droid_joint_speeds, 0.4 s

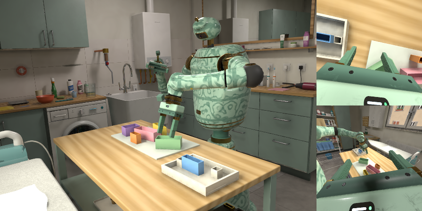R joints 31 34 -5 142 -111 71 -46, 374 -85 350, 30 95 -7, 92 -27 30, 110. L joints 81 74 -81 109 -139 88 30, 496 420 112, 33 11 -94, 32 -95 0, 74. Torso joints 338. Base. Camera 796 1390 425, -27 -94 -19, -96 28 -5

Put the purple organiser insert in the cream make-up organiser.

[0.00, 0.00, 0.00, 0.00, 0.00, 0.00, 0.00, 0.00, 0.08, -0.72, -0.07, 0.00, -0.35, 0.38, 0.44, 0.33, 0.000, 0.000, 0.000, 0.000]
